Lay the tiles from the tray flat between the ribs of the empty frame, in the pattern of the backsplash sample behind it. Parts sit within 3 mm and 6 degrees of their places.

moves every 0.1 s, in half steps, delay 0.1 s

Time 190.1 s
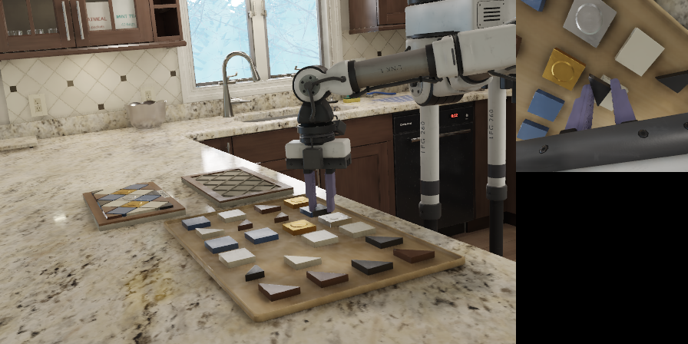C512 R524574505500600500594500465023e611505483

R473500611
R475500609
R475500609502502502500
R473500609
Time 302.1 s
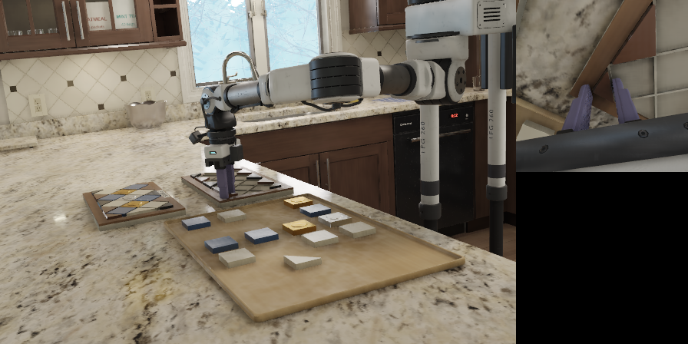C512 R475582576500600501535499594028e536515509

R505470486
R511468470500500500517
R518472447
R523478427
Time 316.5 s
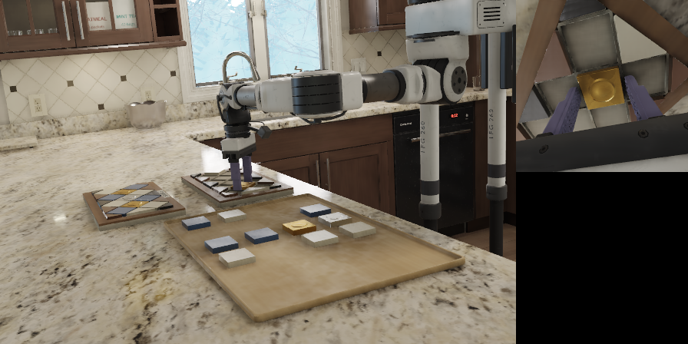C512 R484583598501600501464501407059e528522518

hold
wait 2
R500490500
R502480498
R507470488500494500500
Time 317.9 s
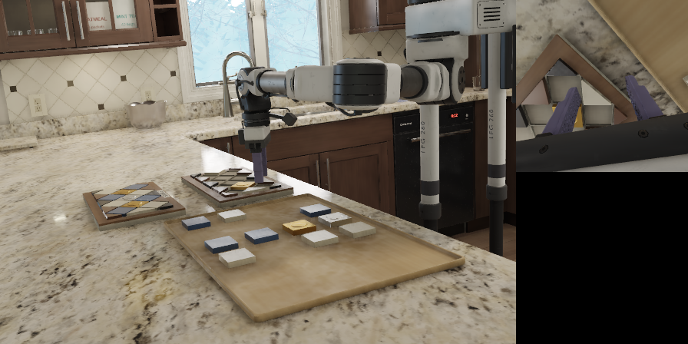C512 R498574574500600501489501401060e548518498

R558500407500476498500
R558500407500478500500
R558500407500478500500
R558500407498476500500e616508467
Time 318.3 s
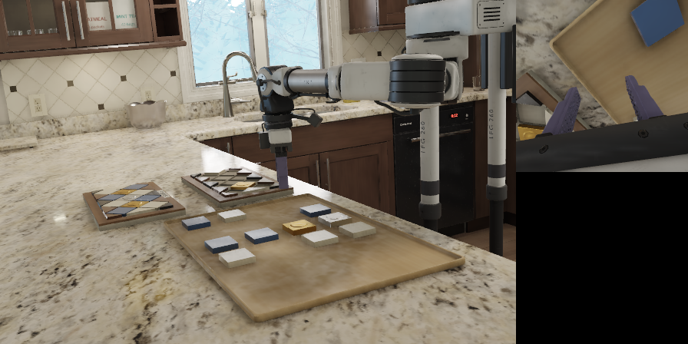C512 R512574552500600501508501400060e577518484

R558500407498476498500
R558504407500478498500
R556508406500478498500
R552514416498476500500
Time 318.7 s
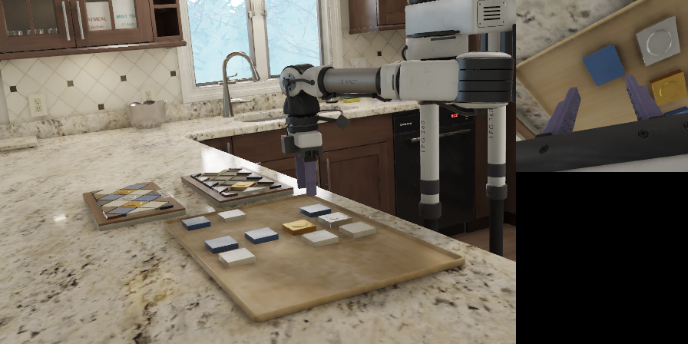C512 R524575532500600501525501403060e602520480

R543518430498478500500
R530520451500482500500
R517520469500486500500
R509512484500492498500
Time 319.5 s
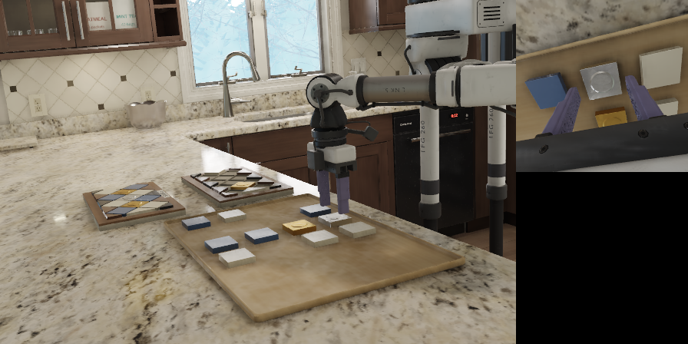C512 R533579518500600501541501409060e616522481

R500512500
R500524502
R500526502
R500520500500500500483
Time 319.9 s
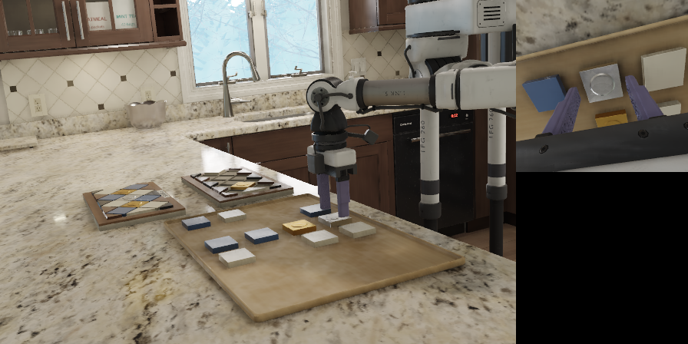C512 R533583518501600501541501409060e616524481

R500514500
R500508500
hold
hold
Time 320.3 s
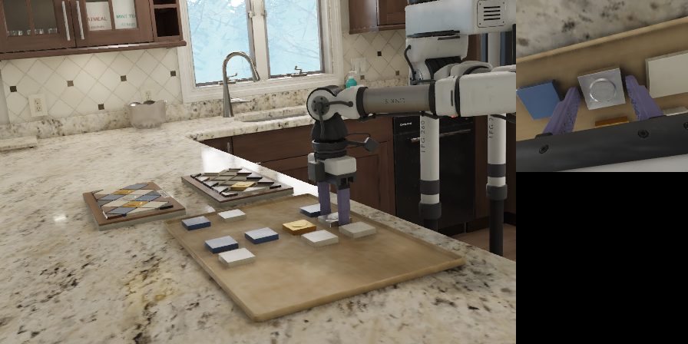C512 R533585518501600501541501409060e616525481

hold
hold
hold
hold
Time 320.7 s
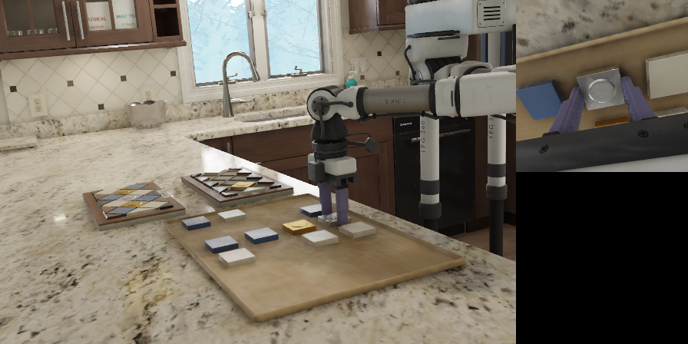C512 R533585518500600501541501409049e616525481

R500488500
R500474502
R493464512500494500500e490488498
R485460525500488500500
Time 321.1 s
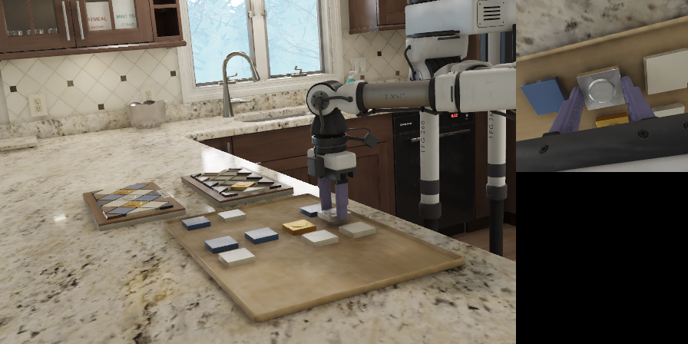C512 R533581519500600501543501409049e615523481

R472464545500484500500
R463474562500482500500
R454486578500482500500
R448492588500482500500
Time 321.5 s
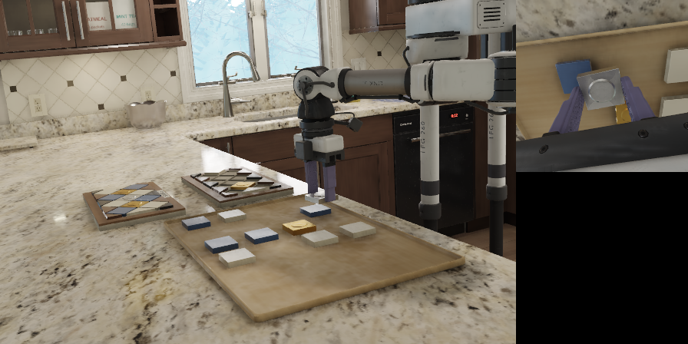C512 R526575531501600501553500415049e601519480

R444496592500482502500
R446498592502482502500
R446500592502480500500
R446500592500480500500
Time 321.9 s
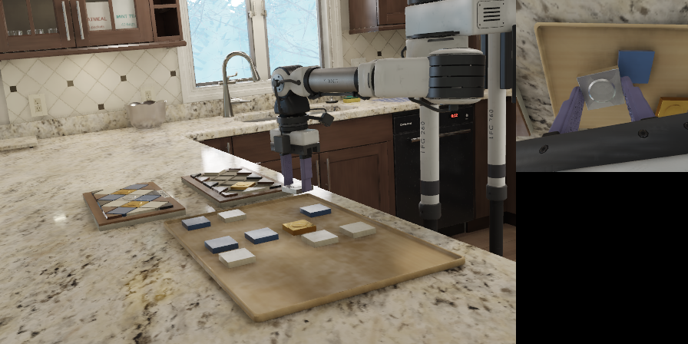C512 R514575550500600501565500424049e576516484

R446500592500482500500
R448500592500482500500
R448500592502480502500
R446500592502480502500
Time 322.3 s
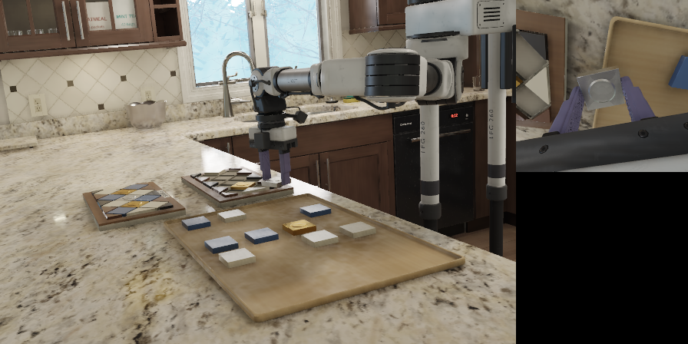C512 R504575567501600500573500432049e559515491

R446498590500482500500e411502566
R446498592500482500500
R446500592500482502500
R446500592500482502500
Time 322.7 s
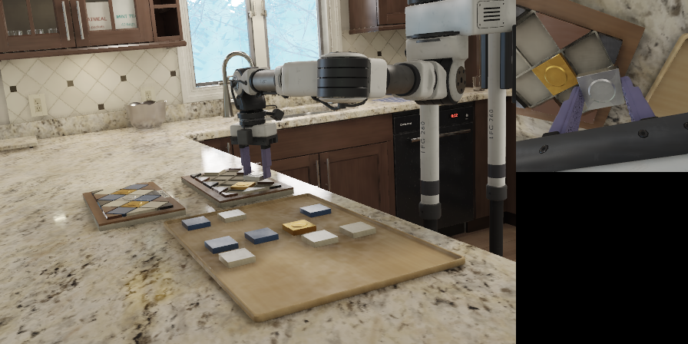C512 R491575589501600501583500444049e535514510

R448502590500482500500
R448506588502482500500
R452512580502480502500
R461518568500482502500
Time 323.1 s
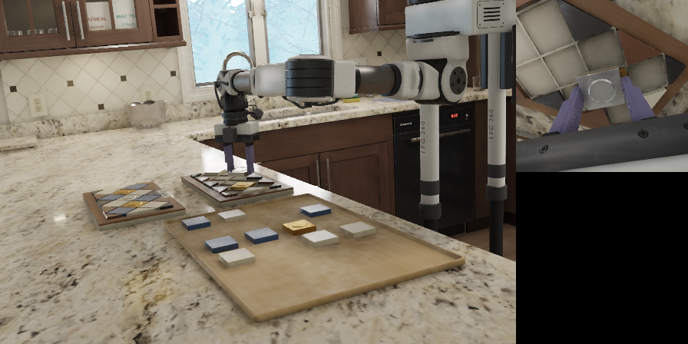C512 R481576608501600501590500457049e523515527

R472518549500486500500
R481516529500488500500
R491510512
R498504504
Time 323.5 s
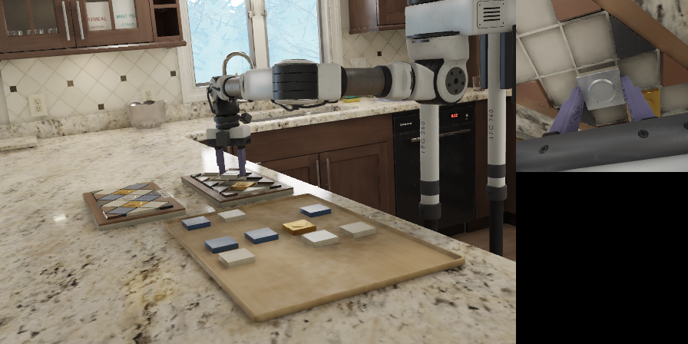C512 R476579615501600501594500465049e519517535

R500500500
hold
R500502500
R500508500
R500514500
R500516500
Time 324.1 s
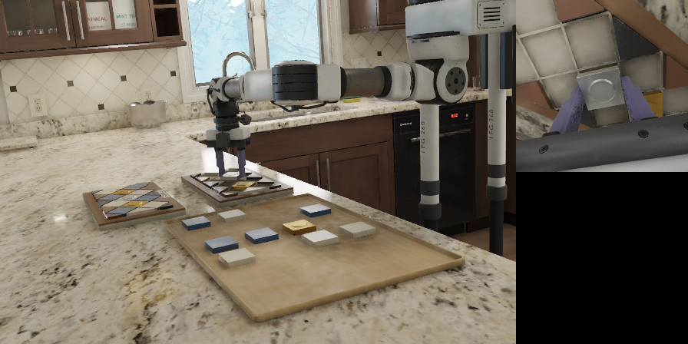C512 R476580615501600501593500464049e519517535

R500514500500500500510
R500508500500500500505
R500504500
hold
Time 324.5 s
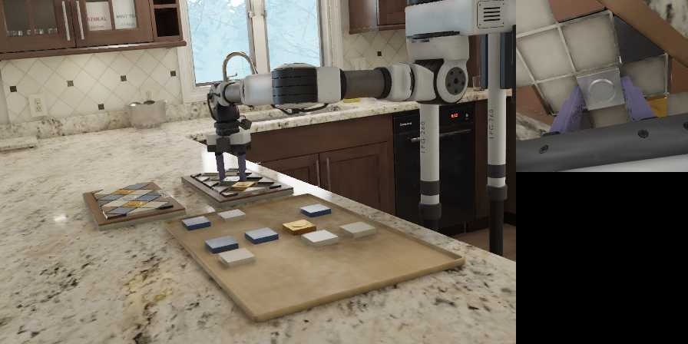C512 R476583615501600501593500464049e519519535

hold
hold
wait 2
R500490500
R502478498
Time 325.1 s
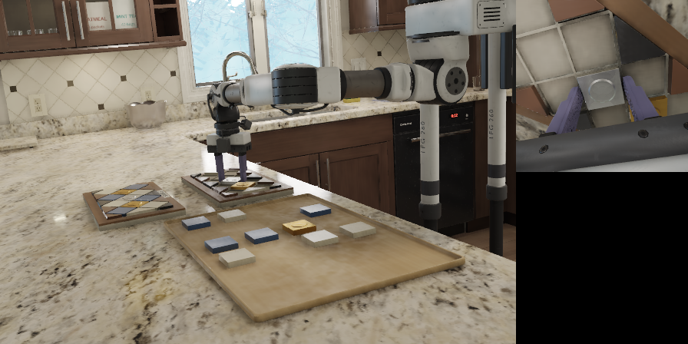C512 R476582615501600501593500464054e519518535

R505468486500506500500
R509466470500512500506
R516472451500516500500
R525480433500518500500
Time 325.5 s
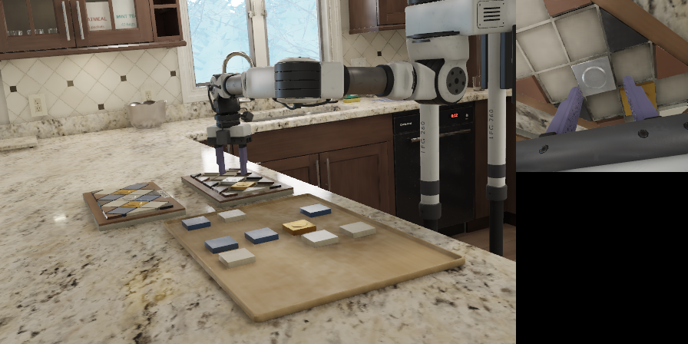C512 R478576610500600501591500458054e521515529

R532486415500518500500
R536492406500518500500
R537496400500518500500e564504415
R537500400500520500500e568512419
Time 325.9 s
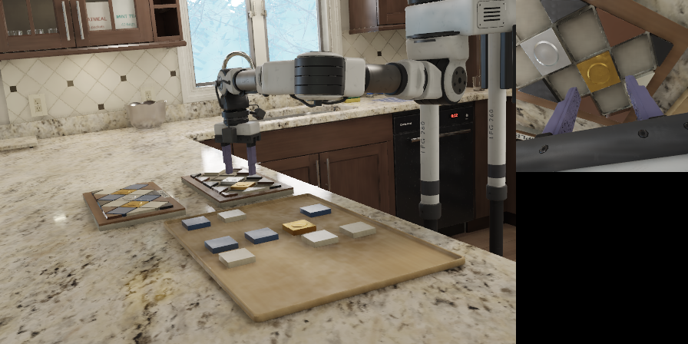C512 R484574593500600501585501447060e529514517

R537500402500520500500e574508423
R537500402500518498500
R537500400500518498500
R537500400498518500500
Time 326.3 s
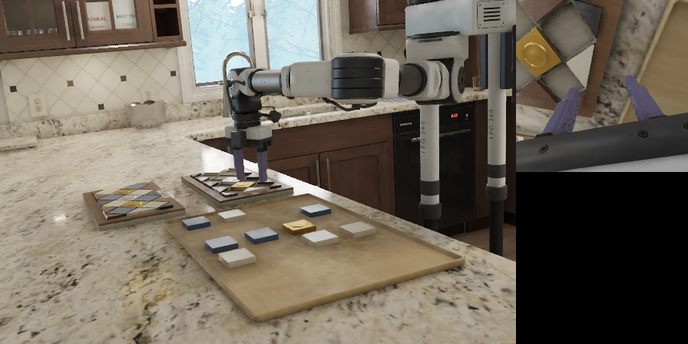C512 R492574572500600501577501436060e545515500

R535500401498518500500
R535500401500518500500
R537500402500518500500
R537500400498518500500
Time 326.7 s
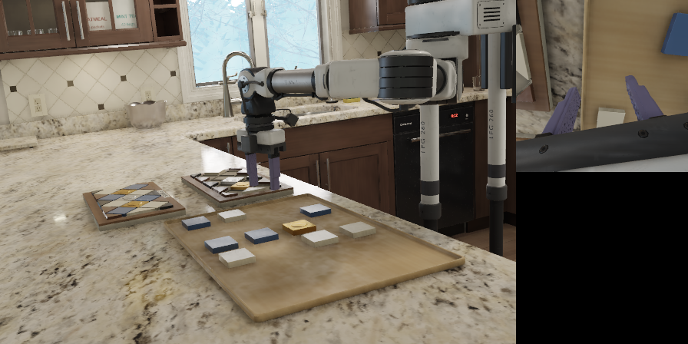C512 R499574551499600502567502426060e563516489

R537500402498520498500
R537500402500520498500e585516476
R537504400500518500500e589514480
R537508402498518500500e583512486
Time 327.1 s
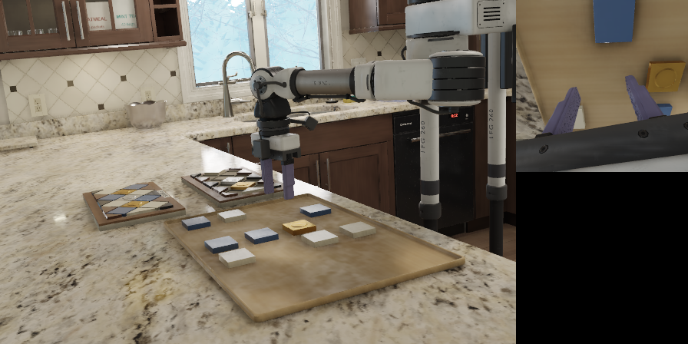C512 R507574530500600502556501417060e582518482

R532514411498518500500
R527518427500518500500
R518522447500516500500
R512520466498512500500
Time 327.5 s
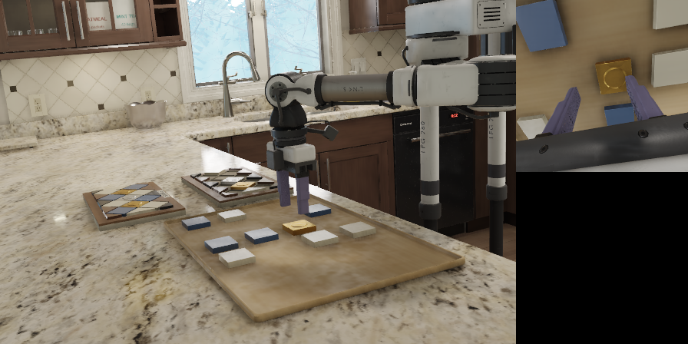C512 R514578511499600501544502410060e600521480

R505512484
R502504496
hold
hold
R500512502
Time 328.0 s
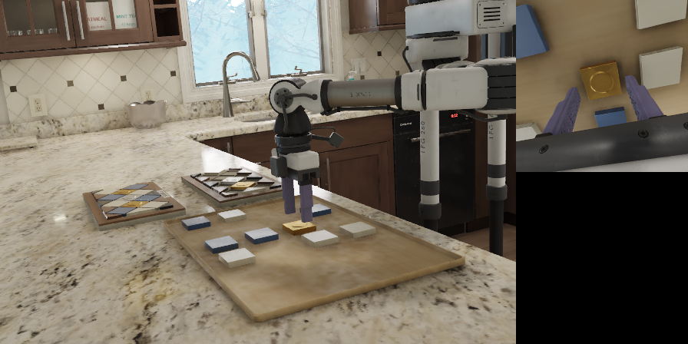C512 R514579509499600501542501409060e601522480

R500524502
R500526502
R500520500500502500483
R500514500
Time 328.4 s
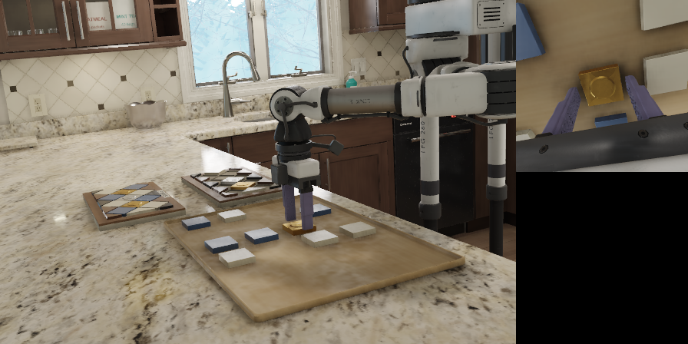C512 R515584509499600500541501409060e601524480

hold
R500502500
hold
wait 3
R500488500
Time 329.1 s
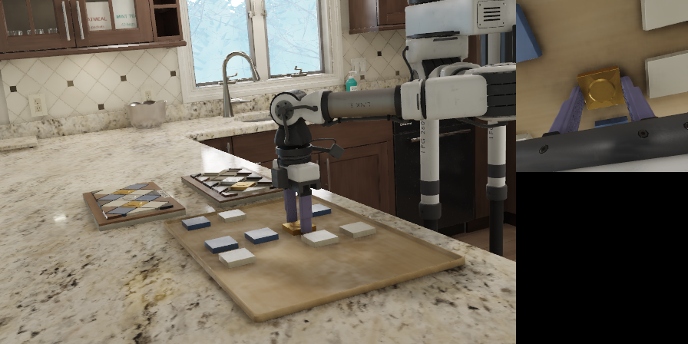C512 R515585509499600500541501409049e601524480

R500476502500498500500
R495464514500494500500
R489460530500490500500
R480464553500486500500
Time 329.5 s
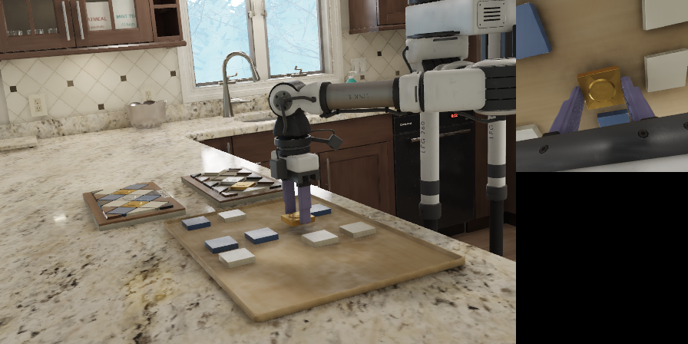C512 R513578512499600501544501410049e599521480

R473474571500484500500
R464484590502482500500
R461492600502482500500
R459498606500482500500
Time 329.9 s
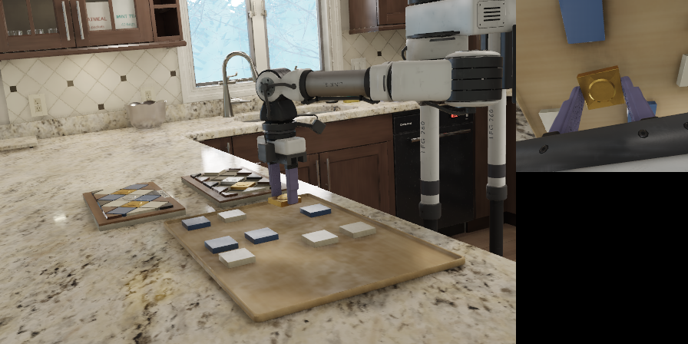C512 R508575528500600501554501416049e589518481

R459498606500484500500
R459498604500484500500
R461500604502482500500
R461500604502482500500e406502546
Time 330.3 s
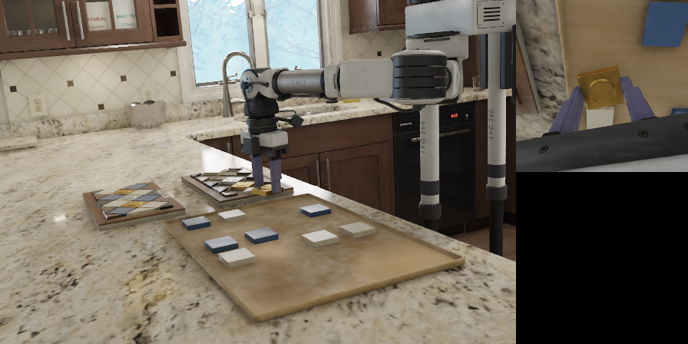C512 R499574550500600500564500423049e568516487

R459500604500482502500e408502552
R459500606500484502500
R459500606500484500500
R461498604502484500500
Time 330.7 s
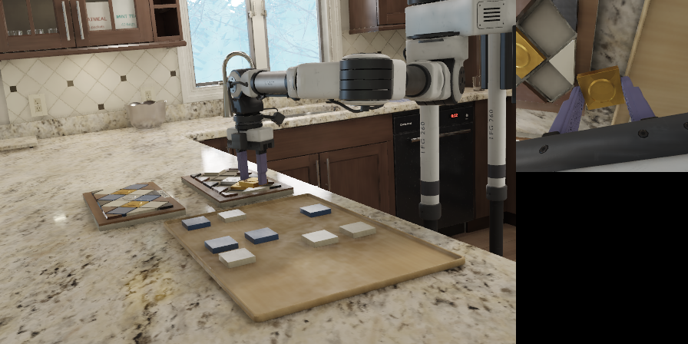C512 R491575572500600500573500432049e548516498

R461500604502482502500
R461500604500482502500
R459500604500484500500
R459498604500484500500
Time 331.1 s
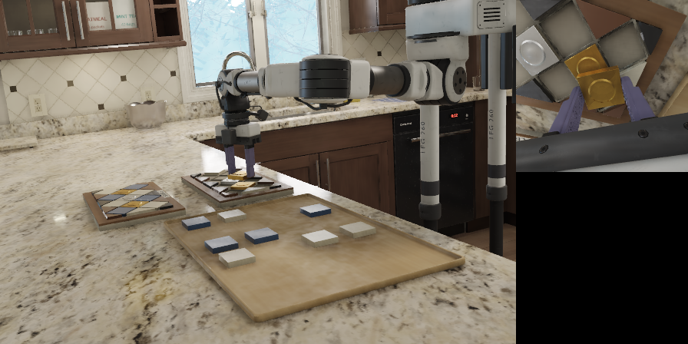C512 R483575594500600500582500442049e531515514

R461500604500482500500
R461502606500482502500
R461506602502484502500
R464510592502484502500
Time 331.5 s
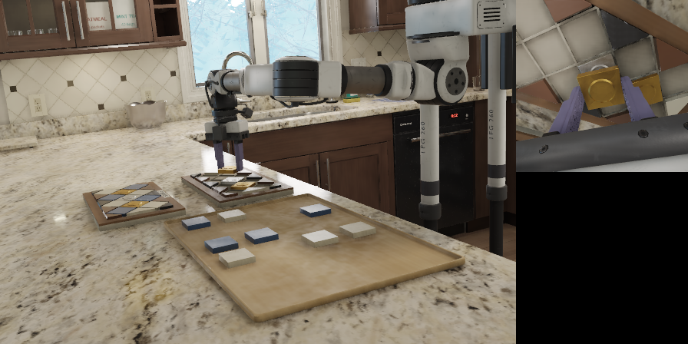C512 R474575619500600500589500454049e517515540

R470516577500484500500
R479518555500486500500
R486518533500490502500
R493510514500494502500
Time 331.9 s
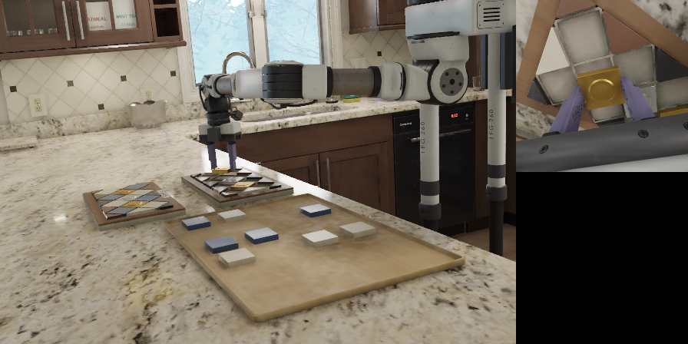C512 R469578632500600500593500463049e513517551

R498502504
hold
hold
R500508500
R500516500
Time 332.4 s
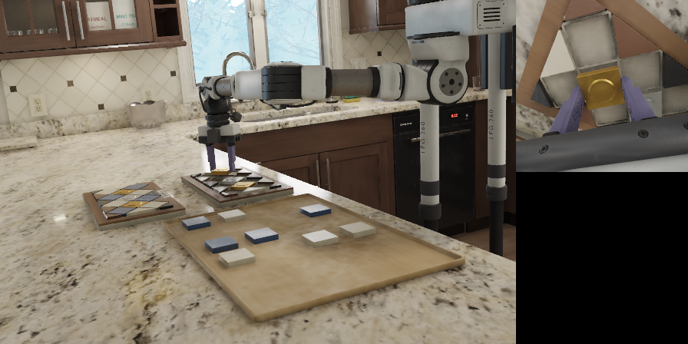C512 R468579633500600500593500464049e513518553

R500518500
R500514500502500500510
R500510500500500500505
R500506498500500500500
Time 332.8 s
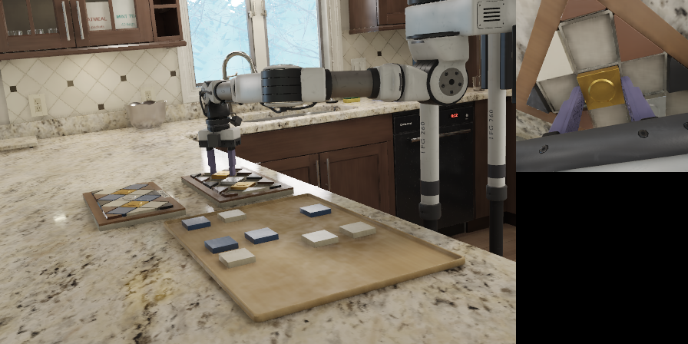C512 R468582633500600501593501464049e513519553

hold
hold
hold
hold
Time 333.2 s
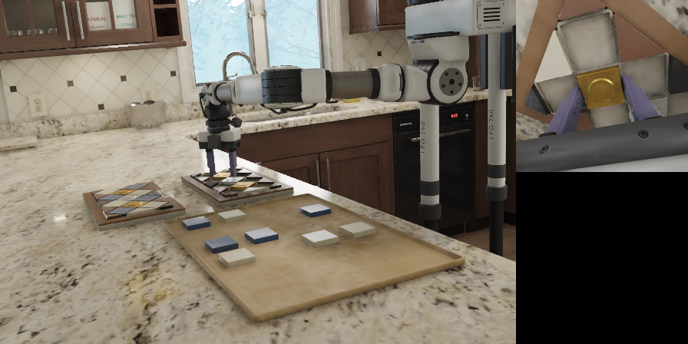C512 R468583633500600501593500464054e513519553

hold
R500490500
R502478498
R503470486500506500500
R503468470500514500506
R504470446500520500500
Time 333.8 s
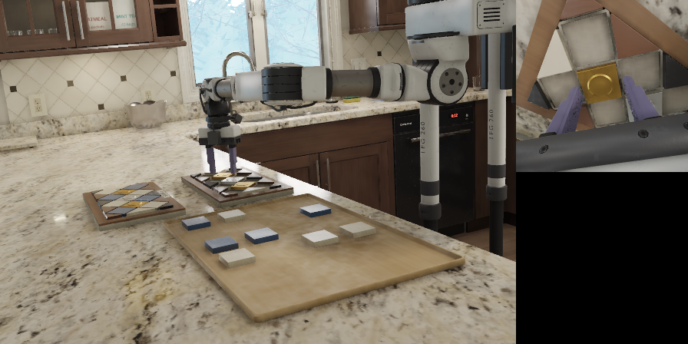C512 R469578631500600501592501462054e514517550

R509478424500522500500
R512488404500522500500
R513492394500522498500
R513496388500524498500e542506408
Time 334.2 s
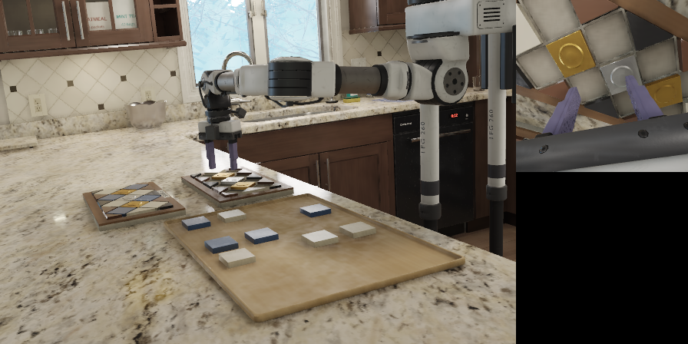C512 R470574617499600501586501449060e518515538

R513498388500524500500e546508412
R513502388500522500500
R513500390498522500500
R515500391498522498500
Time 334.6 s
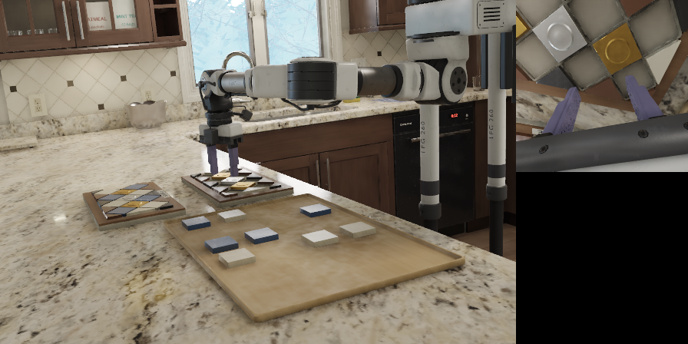C512 R473574590499600501575501434060e530516515

R515500391500522498500
R515500389500522500500
R513500388500522500500
R513504390498522500500
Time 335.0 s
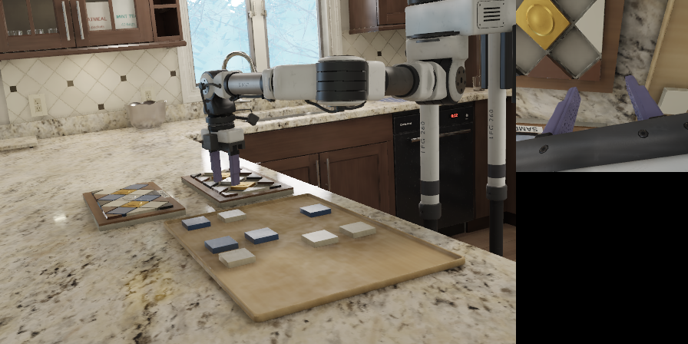C512 R476574567499600501563501422060e544516501

R513508392498524498500
R512514402500524498500
R512518416500522500500
R509520440498518500500
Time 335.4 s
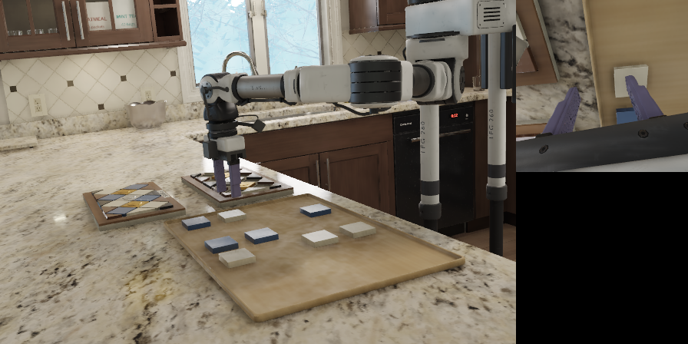C512 R479576547500600501550501414060e553517494

R504518464498514500500
R501512484
R500504494500502500500
R500500500
